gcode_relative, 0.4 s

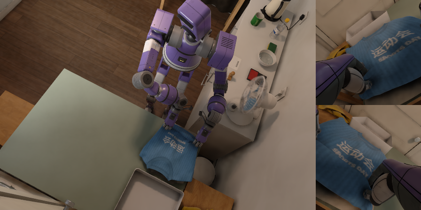R 419 63 864, 2 0 -100, 99 -16 2, 3, tips 16 42 122, 19 61 125, 4 59 126, -13 56 122. L 451 257 864, 2 0 -100, -99 16 -2, 3, tips 17 -53 121, 22 -72 125, 4 -71 125, -13 -69 121. Base. Camera 1031 -108 2426, -42 3 -91, -28 95 16

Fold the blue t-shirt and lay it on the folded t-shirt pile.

T1 G91 G1 X2.2 Y-0.9 Z10.6 A-0.1 B-0.4 C0.1 S0.4
T2 G91 G1 X2.4 Y-0.3 Z10.7 A-0.1 B-0.7 C0.1 S0.0
T2 M100 (ring) 0.9 1.0 0.1
